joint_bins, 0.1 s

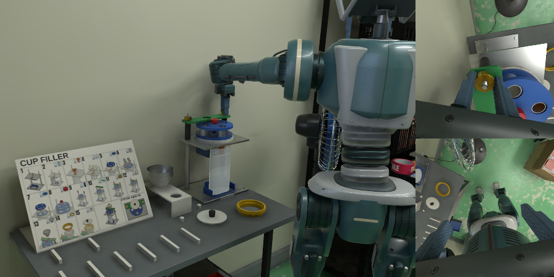R joints 144 17 -92 94 143 -99 81, 288 -12 674, 0 0 -100, 0 -100 0, 110. L joints 77 54 -73 54 80 -91 -64, 545 493 334, 0 0 -100, -88 -47 0, 28. Torso joints 501. Base. Camera -1196 254 705, 95 17 -27, 18 -98 3

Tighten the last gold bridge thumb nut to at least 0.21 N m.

128 128 128 128 128 128 128 255 128 128 129 128 128 128 92 94 128 128 128 128
